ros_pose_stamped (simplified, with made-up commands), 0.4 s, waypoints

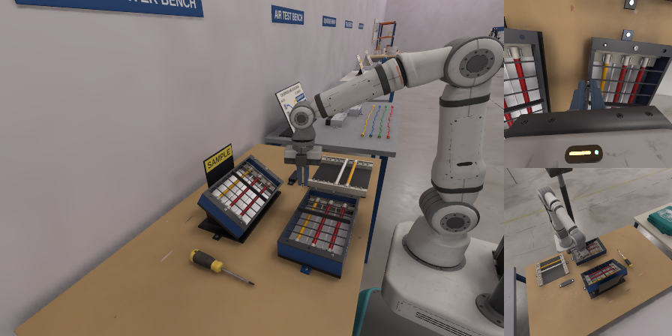R 454 120 121, -2 0 -100, -96 -27 2, 8. Base. Camera 186 752 532, 53 -71 -46, -82 -56 -8
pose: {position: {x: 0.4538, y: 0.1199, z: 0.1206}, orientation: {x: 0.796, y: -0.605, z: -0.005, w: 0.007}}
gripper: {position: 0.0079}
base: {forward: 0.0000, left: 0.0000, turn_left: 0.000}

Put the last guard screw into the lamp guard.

pose: {position: {x: 0.4213, y: 0.1755, z: 0.1218}, orientation: {x: 0.927, y: -0.375, z: -0.004, w: 0.005}}
gripper: {position: 0.0000}
base: {forward: 0.0002, left: 0.0000, turn_left: 0.000}
